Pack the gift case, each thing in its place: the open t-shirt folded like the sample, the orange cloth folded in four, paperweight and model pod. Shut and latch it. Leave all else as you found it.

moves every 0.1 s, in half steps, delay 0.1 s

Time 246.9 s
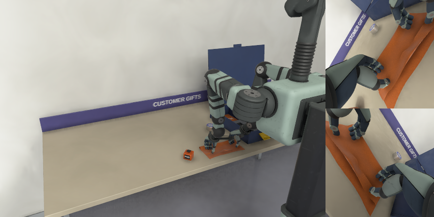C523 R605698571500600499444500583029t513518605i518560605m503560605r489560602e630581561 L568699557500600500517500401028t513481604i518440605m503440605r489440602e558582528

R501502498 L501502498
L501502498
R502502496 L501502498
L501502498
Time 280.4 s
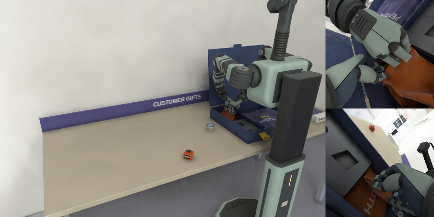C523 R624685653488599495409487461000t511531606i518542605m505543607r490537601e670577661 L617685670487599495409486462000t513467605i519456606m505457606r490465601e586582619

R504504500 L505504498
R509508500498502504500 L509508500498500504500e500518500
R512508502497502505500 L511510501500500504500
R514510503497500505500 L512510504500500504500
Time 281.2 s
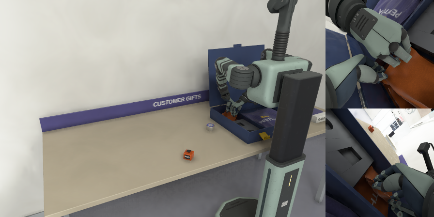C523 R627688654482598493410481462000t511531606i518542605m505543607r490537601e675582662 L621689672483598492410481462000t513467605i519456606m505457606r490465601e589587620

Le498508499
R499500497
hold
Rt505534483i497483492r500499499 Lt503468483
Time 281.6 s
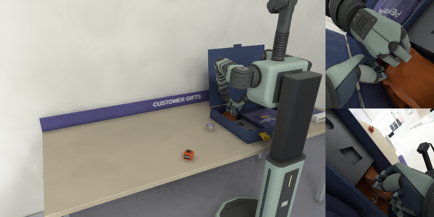C523 R627688654481598493410480462000t511531606i518542605m505543607r490537601e675583662 L621689672483598492410481462000t513467605i519456606m505457606r490466601e588588620

Rt504526488i498490495m499493495r500503500 Lt502477489i498514494m499504497r500495501
R497498496t502508496i499502499m499505499r499512502 Lt500494496i499500498m499496499r499488502
R496498495t501495498i499509500m499511498r499514501 Lt499506499i499490500m499490500r499485501
R496496495t502492499i500511499m498510498r500511501 Lt498509500i496489500m499490500r500485500
R496496495t501490500i500511500m498509499r500508500 Lt499511500i497489499m499492500
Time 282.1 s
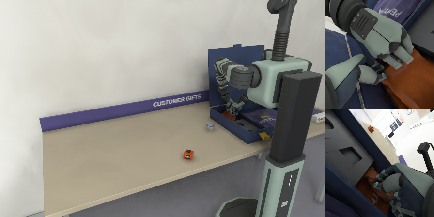C523 R627688654481598493410480462002t512533604i518546605m504548606r489546602e675583662 L621689672482598492410481462002t513467604i519454605m504452605r489456602e588587620

Rt500494500i500506500m499503500 L500498496t500506500i499496499m500497500r500494500
Rt500499501r500503500 Lt500501500
Ri500499500 Lm500501500
Rt500501500
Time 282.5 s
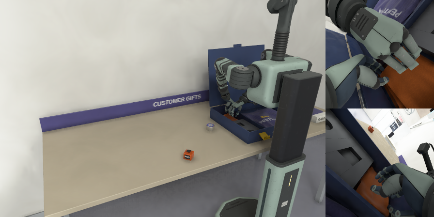C523 R627688654481598493410480462019t513524604i517555605m503555605r489554602e675583662 L621689672482598492410481462019t513476604i517445605m503445605r489446602e588587620

Li500501501
hold
R503492499 L504494500
R506484501 L510488503
R512476504 L516478504
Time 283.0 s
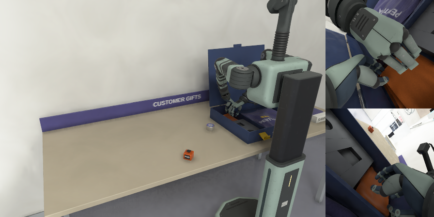C523 R627688654481598493410480462017t513525604i518554605m503554605r489555602e675583662 L621689672482598492410481462017t512475604i518446606m503446605r489445602e589587620

R518470505 L518470505
R516468504501502498500 L514466503
R509468500501504494500 L507464499502500496500
R502466496502506492500 L500464496504500493500
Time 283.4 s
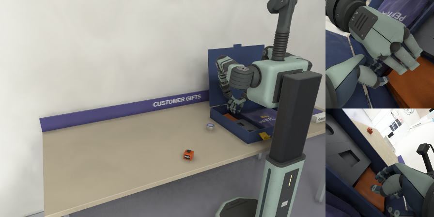C523 R630682655482598493409480463017t513525604i518554605m503554605r489555602e677577662 L624684674482598492410481462017t512475604i518446606m503446605r489445602e590584620

R500464491503506490500 L496464495505500491500
R499466488504508488500 L497464494505500491500
R501466485504508488500 L495464493504500488500
R502464483503508490500 L493464492504500488500
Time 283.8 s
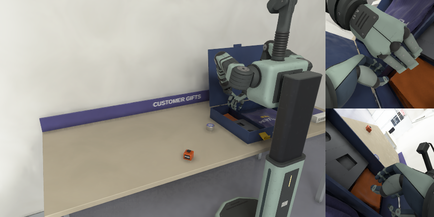C523 R631675655488599496407487467017t513525604i518554605m503554605r489555602e675567660 L625677673488599495409487462017t512475604i518446606m503446605r489445602e587578619

R503462481503508490500 L491462491505500491500
R502462479503508490500 L489462487505500491500
R503464477504508488500 L487464486503500490500
R502470479503506490500 L486470488503500490500
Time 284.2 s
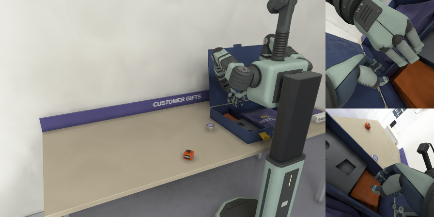C523 R632668651495600499404495472017t513525604i518554605m503554605r489555602e673557655 L623669672495600498408495461017t512475604i518446606m503446605r489445602e581571617

R500478482501504494500 L488476489
R501488489 L493488492502500496500
hold
L501500498500500500500
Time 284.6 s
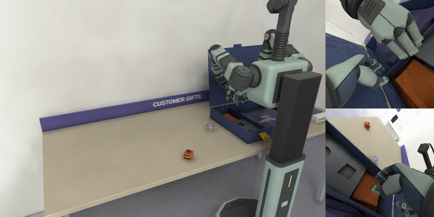C523 R632663648500600500403500476017t513525604i518554605m503554605r489555602e671550651 L621664670500600500408500461017t512475604i518446606m503446605r489445602e577568615

hold
B499500500
B492501500
B478503499
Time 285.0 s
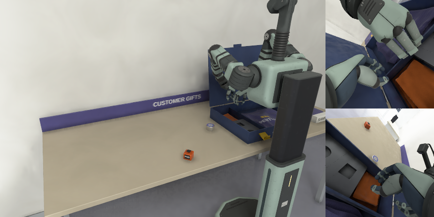C523 R633664648500600500403500475017t513525604i518554605m503554605r489555602e671550651 L621664671500600500408500461017t512475604i518446606m503446605r489445602e577568615

B462506499
B450508498
R503494486503500499500 B444509498
B443509498
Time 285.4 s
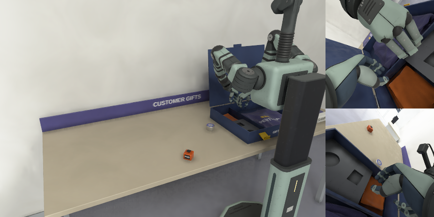C523 R637664636500600499403500476017t513525604i518554605m503554605r489555602e676550638 L625665658500600500408500461017t512475604i518446606m503446605r489445602e581567602

R496500503 B448508499
B459506499
B474504499
B489501499
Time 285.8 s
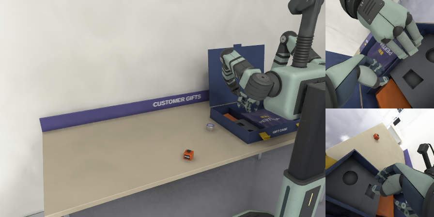C523 R643663613500600501403501476017t513525604i518554605m503554605r489555602e681550617 L632664635500600501408500462017t512475604i518446606m503446605r489445602e587568581

hold
hold
R501500498
hold
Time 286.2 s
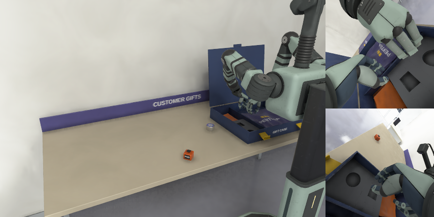C523 R644664612501600500403501476017t513525604i518554605m503554605r489555602e682550614 L632665635500600500408500462017t512475604i518446606m503446605r489445602e588568579

hold
hold
hold
hold
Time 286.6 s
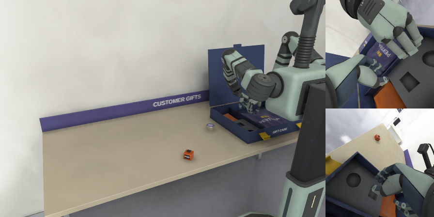C523 R644663611500600500403500476017t513525604i518554605m503554605r489555602e682550614 L633664633500600500408500462017t512475604i518446606m503446605r489445602e588568579

R497500501500502500500t500497500i500503500m500503500r500503500 L483500489500498500500t500502500i500498500m500498500r500498500
R498498499500504500500t500493500i500507500m500506500r500507500 L466498475500494500500t500505500i500495500m500495500r500495500
R494496499500506500500t500490500i500510500m500509500r500509500 L442496460500490500500t500509500i500491500m500492500r500492500
R488498501500508500500t500489500i500511500m500511500r500510500 L429498450500488500500t500511500i500490500m500490500r500490500
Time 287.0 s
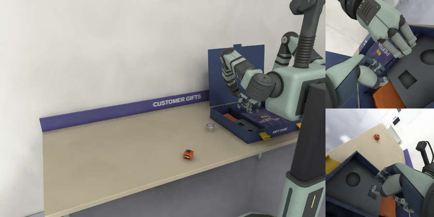C523 R644664612500600500403500478022t513522604i518557605m503557605r489557602e682550614 L629664632500600500408500460020t512477604i518444606m503444605r489443602e586566578

R484498505500510500500t500488500i500511500m500512500r500511500 L420500445500486500500t500511500i500489500m500489500r500489500
R480500508500510500500t500488500i500511500m500512500r500512500 L422500446500486500500t500512500i500489500m500488500r500489500
R479500509500508500500t500488500i500511500m500511500r500512500 L425500445500486500500t500512500i500488500m500488500r500488500
R477500509500508500500t500488500i500511500m500511500r500511500 L426500443500486500500t500512500i500488500m500488500r500488500
